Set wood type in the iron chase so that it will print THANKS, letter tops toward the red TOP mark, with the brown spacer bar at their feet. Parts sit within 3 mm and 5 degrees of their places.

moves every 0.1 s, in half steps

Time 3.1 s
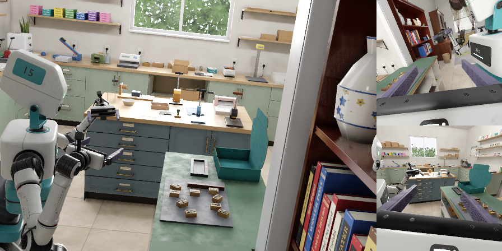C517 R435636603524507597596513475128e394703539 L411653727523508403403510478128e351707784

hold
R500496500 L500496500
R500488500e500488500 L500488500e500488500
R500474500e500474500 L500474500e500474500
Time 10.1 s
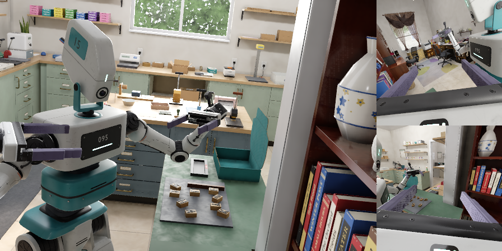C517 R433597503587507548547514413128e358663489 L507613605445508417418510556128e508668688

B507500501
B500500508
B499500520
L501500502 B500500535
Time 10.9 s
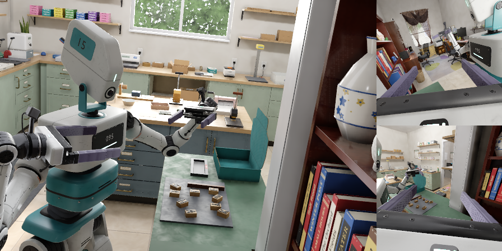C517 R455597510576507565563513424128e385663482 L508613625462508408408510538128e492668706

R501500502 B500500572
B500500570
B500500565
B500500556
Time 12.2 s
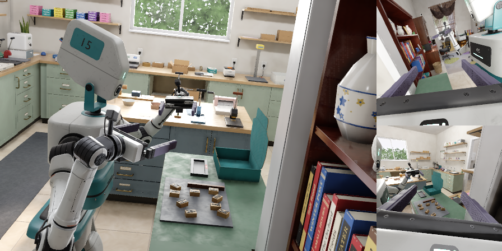C517 R485597530552507585584513447128e426663482 L499613656493508401401510508128e459668728

L513516500504496500460
L530536501509488500460
L551562500517476503460
L569584500525466506500
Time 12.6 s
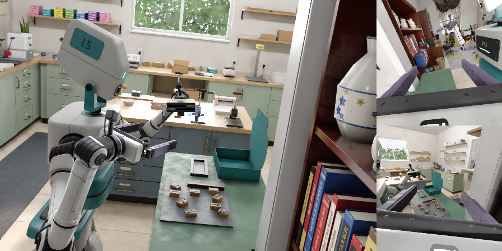C517 R485597530552507585584513447128e426663482 L505621656502515401400509499128e456668729

L580600501530460508500
L590608503534456510460
L592610502533454513467
L590608503532452516500
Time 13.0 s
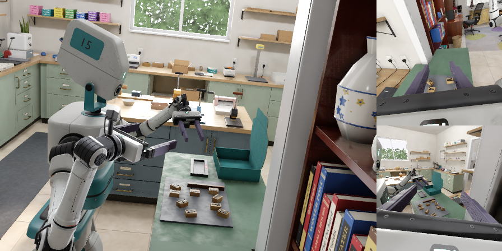C517 R485597530552507585584513447128e426663482 L524643656530538412405505470056e450667734

L589608504530452516500e506490504
L588608502529452519500e526496490
L587608500526452521500e541502478
L583606502522454523500e550510465
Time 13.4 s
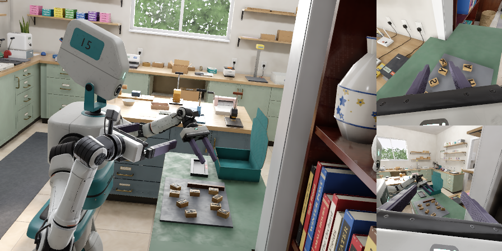C517 R485597530552507585584513447128e426663482 L543667657549560437420502440056e455666732

L572600503519458522500
L558590501516464519500
L538568500511476513500
L520544499505488506500
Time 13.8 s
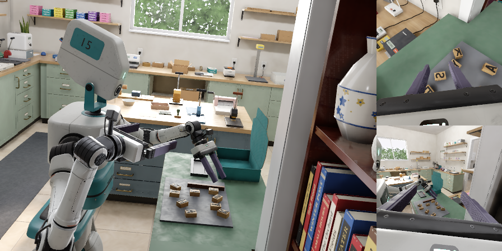C517 R485597530552507585584513447128e426663482 L556686657553574458437500422056e464669724

L506522499
hold
hold
hold
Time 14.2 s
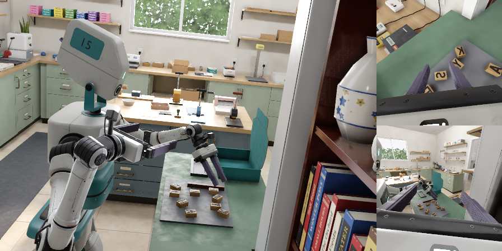C517 R485597530552507585584513447128e426663482 L556689657553574459439500421056e464670723

L501512502
L501528502
L501546502500498500500
L501556502
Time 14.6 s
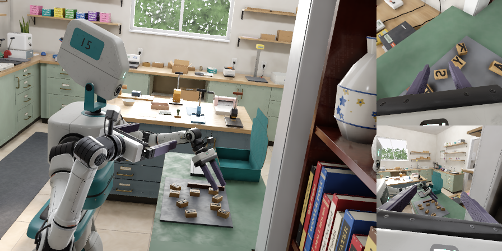C517 R485597530552507585584513447128e426663482 L557696657553575460440500420056e462672723

L501556502
L501548502
L500536500
L499524498
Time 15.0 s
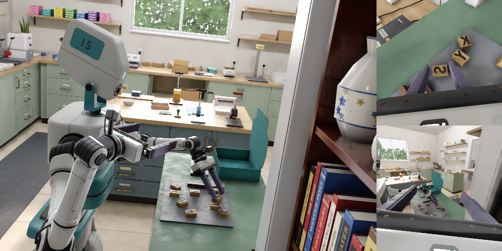C517 R485597530552507585584513447128e426663482 L557705658553574460440500420056e459675722

L500512500
hold
hold
hold
L500500500500500500480
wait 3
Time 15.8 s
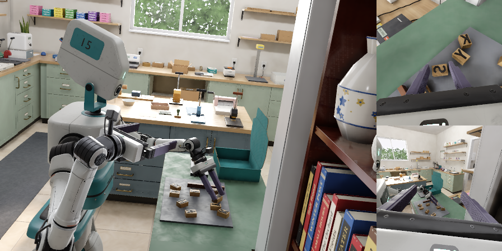C517 R485597530552507585584513447128e426663482 L557707657553574460440500420056e459675722

hold
hold
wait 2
L500492500
L500476500
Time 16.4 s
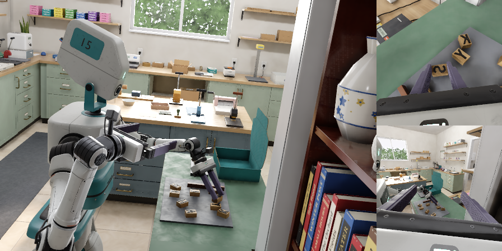C517 R485597530552507585584513447128e426663482 L557706657553574460440500420044e459675722

L498456510500492500500
L496438524500480500500
L492438553500466500500
L488454586500450500500
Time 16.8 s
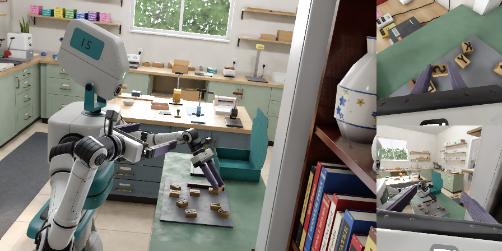C517 R485597530552507585584513447128e426663482 L556696661557574465448500414044e459672725

L484474605500442500500e465492528
L484486614500438500500
L482494615501438502500
L482498615501438502500
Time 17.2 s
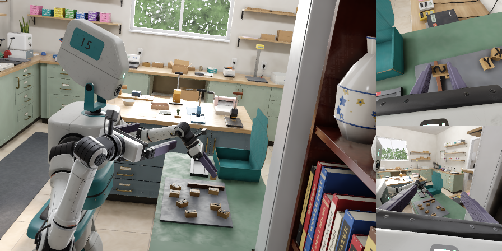C517 R485597530552507585584513447128e426663482 L552690687567574496495499400044e451670731

L483500617501438502500
L483500617502438499500
L483502617503436501500
L482502615501436502500e508492503
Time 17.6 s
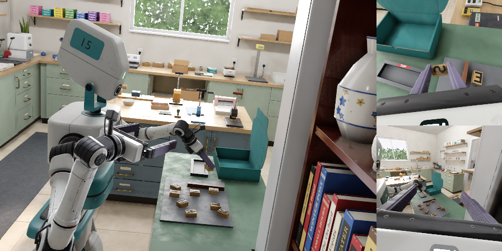C517 R485597530552507585584513447128e426663482 L549690713561574527541500409044e449669733

L482502615501438502500e510468515
L482502615501438502500e514454520
L482500615500438500500e519452515
L482502615500438500500e522456509
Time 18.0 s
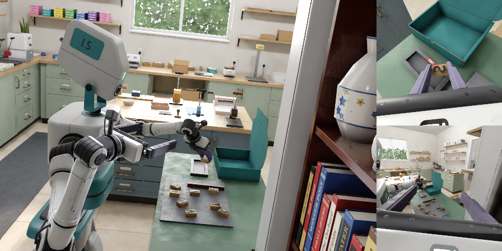C517 R485597530552507585584513447128e426663482 L545691738542575552578500437044e452660736

L482506615500438500500e526462503
L484512614502440499500e532464498
L484520605502444499500e534470492
L485530592500450500500e534476488
